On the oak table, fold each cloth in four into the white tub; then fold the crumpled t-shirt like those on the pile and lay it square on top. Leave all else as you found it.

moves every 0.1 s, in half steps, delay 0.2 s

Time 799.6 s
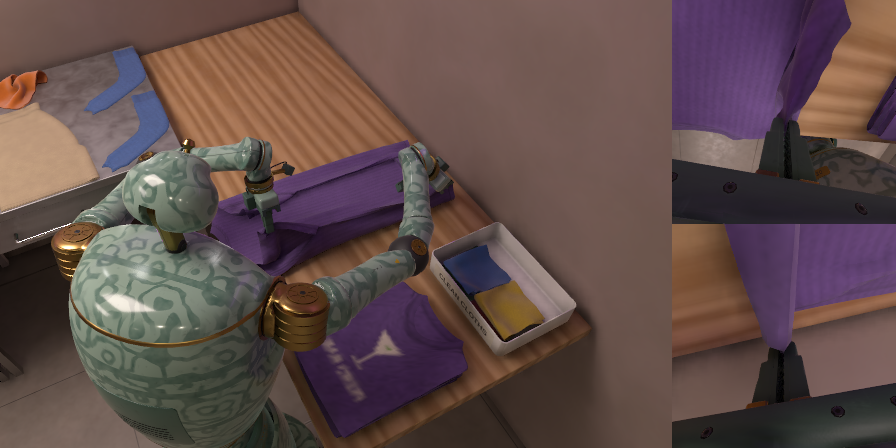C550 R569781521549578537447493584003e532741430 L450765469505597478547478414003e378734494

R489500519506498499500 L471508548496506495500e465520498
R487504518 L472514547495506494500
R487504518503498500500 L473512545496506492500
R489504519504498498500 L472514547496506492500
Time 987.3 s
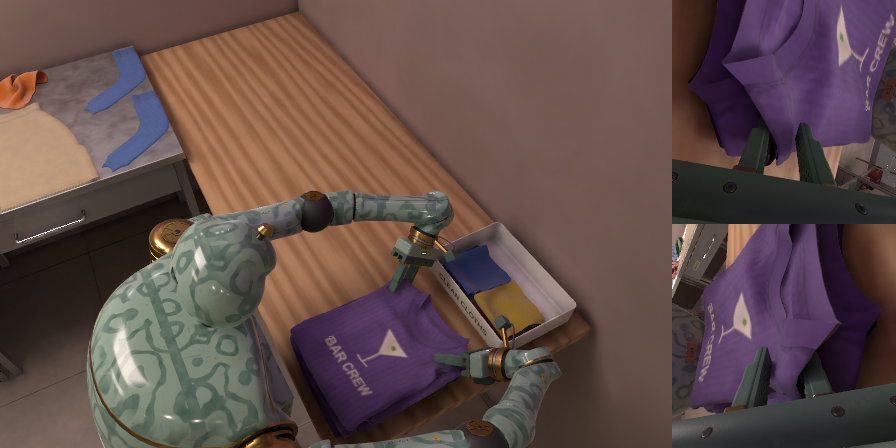C550 R549782389425554538566562543028e549719318 L529781431459573445430436467026e480728452

R502492494502502494500 L498494503503500495500
R506492492502502494500 L498494506503500495500
R511492491503500495503 L501492513503498495500
R514494490503498495500 L502494514502500494500
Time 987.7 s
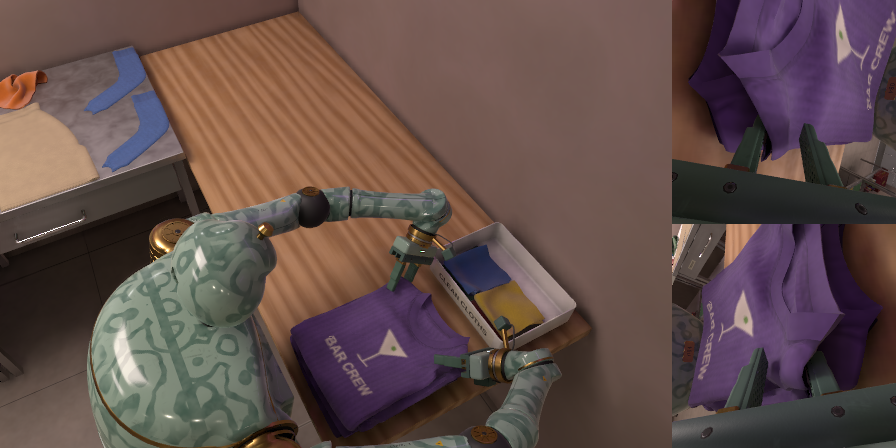C550 R549781387427556539568559543036e550717315 L528779432461575447428439466034e478728455

R514494490503500492500 L502494514503500492504
R515494489503500492500 L502494514505500493500
R514494490505500493503 L502494514505500493500
R514494490503500495500 L502494514503500492500
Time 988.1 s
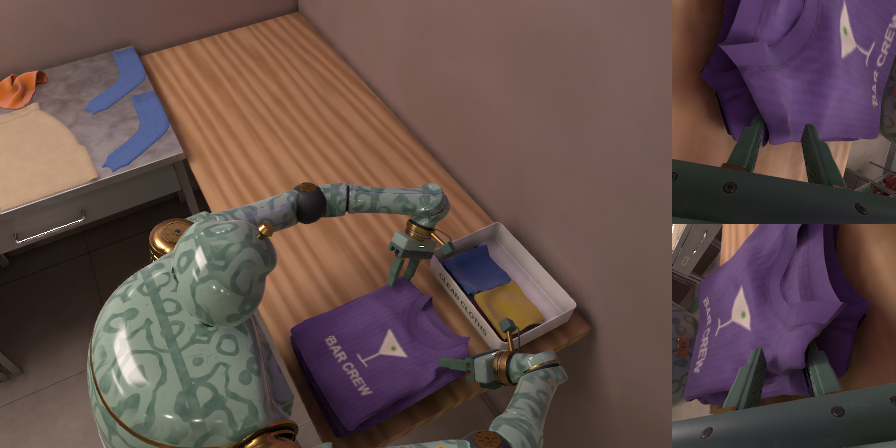C550 R552780386429558540570555545039e550715313 L529779435464578448426442465038e476728458

R514494490502500494500 L501494513502500494500
R514494488503500492500 L500494517503500492500
R514494488504500491500 L500494517506500492500
R514494488506500492500 L497496518506500492500
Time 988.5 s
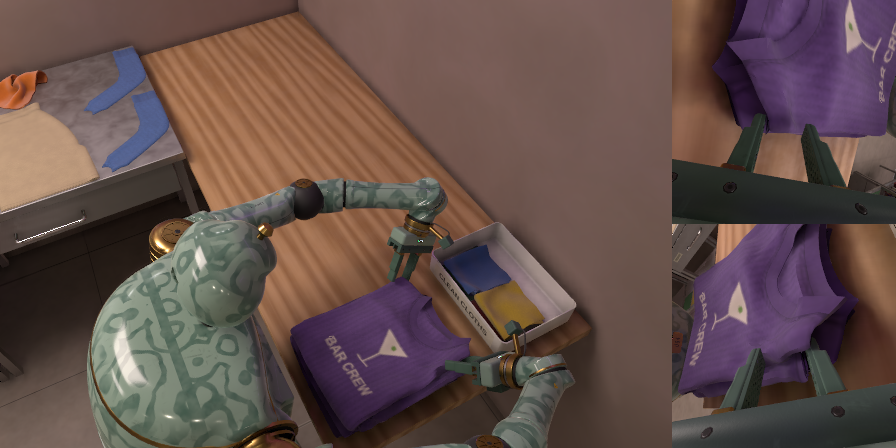C550 R555779383432560542573550546042e550714311 L529777438469581450423447463038e475727460

R516494487506500492500 L497494518503500492500
R516494487504500491500 L499494519503500492500
R516492487504500491500 L499494519504500491500
R515494486503500492500 L500494517504500491500
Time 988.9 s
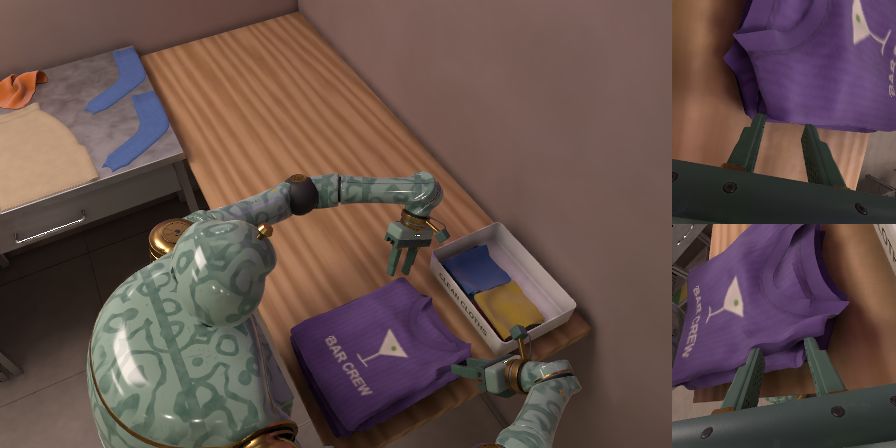C550 R559778381436563544576544548042e551713307 L529776442474584452420453462038e472726464

R515492486504500491500 L497494518506500492500
R510482485505500489500 L494484515507500490500
R507472483506500487500 L489472516506500487500
R503466482508500486500 L487466515508500486500
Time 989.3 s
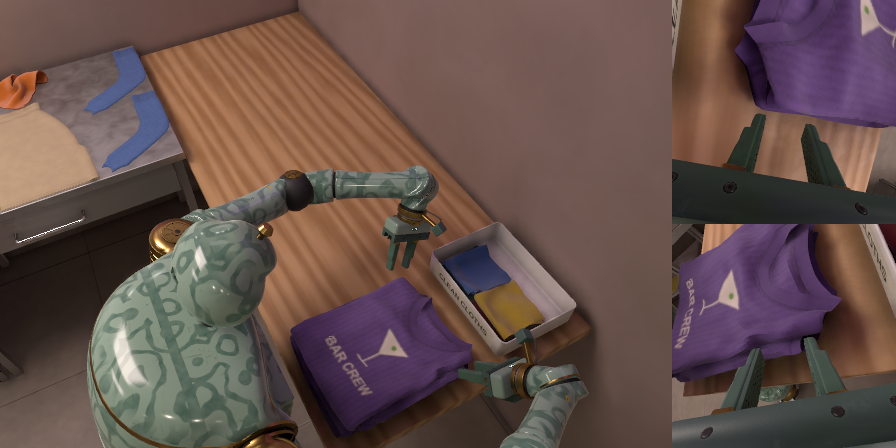C550 R562777378440565546579537549042e551711304 L529775446479587456417460460038e469726467

R504464483508500486500 L487468515508500486500
R505466482508500486500 L487468515506500487500
R505470482506500487500e495474469 L488470514506500487500
R504480488 L493480510
